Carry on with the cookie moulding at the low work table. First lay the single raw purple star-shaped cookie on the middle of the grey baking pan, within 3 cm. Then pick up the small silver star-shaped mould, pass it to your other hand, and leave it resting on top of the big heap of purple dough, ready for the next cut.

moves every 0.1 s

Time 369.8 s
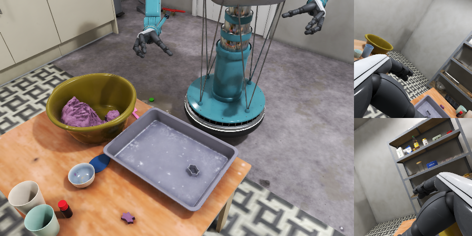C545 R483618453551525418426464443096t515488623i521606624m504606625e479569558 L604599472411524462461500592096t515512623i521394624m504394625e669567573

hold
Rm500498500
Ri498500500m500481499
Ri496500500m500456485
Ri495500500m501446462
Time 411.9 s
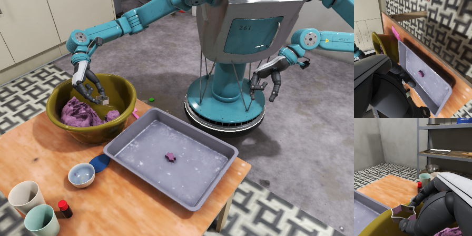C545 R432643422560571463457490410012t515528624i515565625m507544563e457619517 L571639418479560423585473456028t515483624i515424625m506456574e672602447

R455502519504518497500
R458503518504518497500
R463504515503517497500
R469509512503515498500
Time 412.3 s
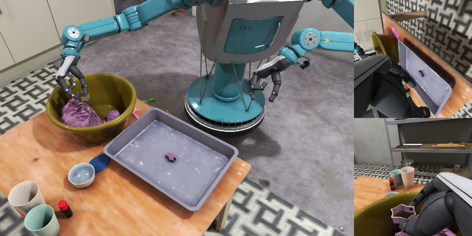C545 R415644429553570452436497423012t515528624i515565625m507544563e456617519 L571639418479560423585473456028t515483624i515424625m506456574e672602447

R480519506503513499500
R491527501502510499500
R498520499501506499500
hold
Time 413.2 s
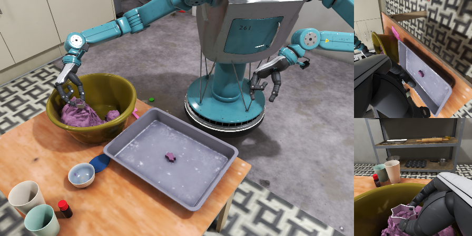C545 R411653429548571448427500432012t515528624i515565625m507544563e458619520 L571639418479560423585473456028t515483624i515424625m506456574e672602447

R500511499
R499510499
R499508500
R500507500
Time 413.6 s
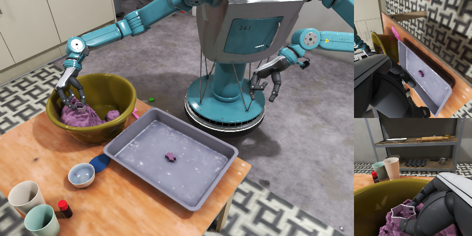C545 R410657429548571448427500432012t515528624i515565625m507544563e458621518 L571639418479560423585473456028t515483624i515424625m506456574e672602447

R500506500
hold
hold
hold
Rt500505499i501495499
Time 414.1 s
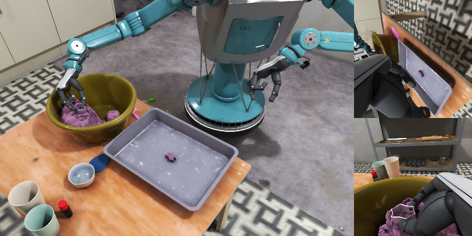C545 R410658429548571448427499432012t515528624i515565625m507544563e459622518 L571639418479560423585473456028t515483624i515424625m506456574e672602447

Rt499500500i500499500
Rt500499500i500501500
Rt500499500i500502500
Rt500498500i500502500
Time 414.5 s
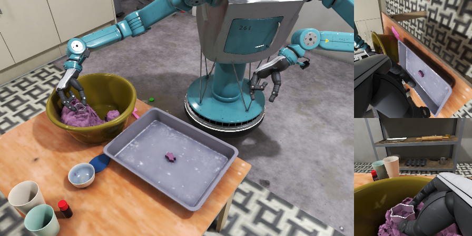C545 R410658429548571448427500432015t515526624i515567625m507544563e459621518 L571639418479560423585473456028t515483624i515424625m506456574e672602447

Rt500497500i500503500
Rt500492500i500508500m500499504
Rm500499507
Ri500505500m500499507
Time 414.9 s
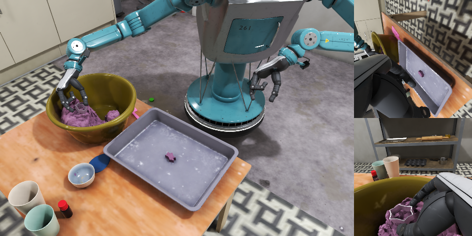C545 R410658429548571448427500432025t515519624i515574625m507543568e459622518 L571639418479560423585473456028t515483624i515424625m506456574e672602447

Ri500502500m500500506
Rm500501505
hold
Ri500501500
hold
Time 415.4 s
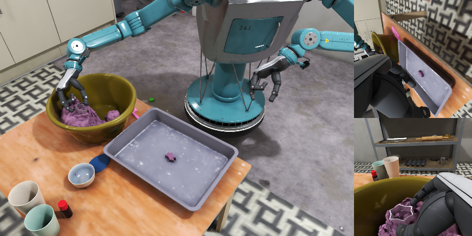C545 R410658429548571448427500432028t515517624i515576625m507544574e459622518 L571639418479560423585473456028t515483624i515424625m506456574e672602447

hold
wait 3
R500498500
R499493501
R498487502
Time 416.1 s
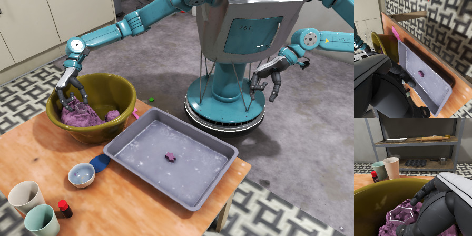C545 R410657429548571448427500432028t515517624i515576625m507544574e459621518 L571639418479560423585473456028t515483624i515424625m506456574e672602447

R497483504
R495477505
R493470507
R492463508
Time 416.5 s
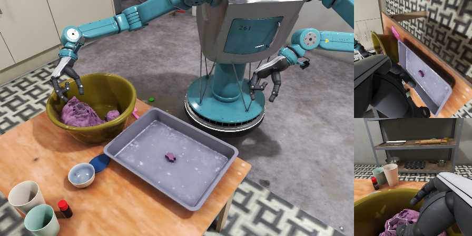C545 R408646432548571448427500432028t515517624i515576625m507544574e457617520 L571639418479560423585473456028t515483624i515424625m506456574e672602447

R491458510e489477507
R491458510e490478506
R492462509
R494474506
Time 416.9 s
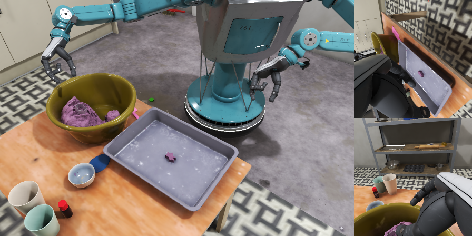C545 R404629436548571448427500432028t515517624i515576625m507544574e453609523 L571639418479560423585473456028t515483624i515424625m506456574e672602447

R497487503
hold
hold
hold
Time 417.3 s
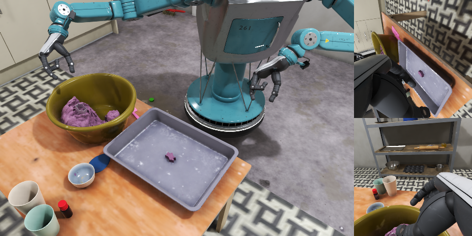C545 R404627436548571448427500432028t515517624i515576625m507544574e453608523 L571639418479560423585473456028t515483624i515424625m506456574e672602447

hold
hold
hold
hold
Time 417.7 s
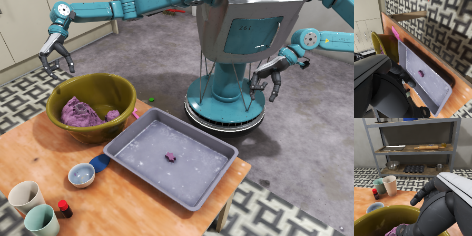C545 R404628436548571448427500432028t515517624i515576625m507544574e453608523 L571639418479560423585473456028t515483624i515424625m506456574e672602447

hold
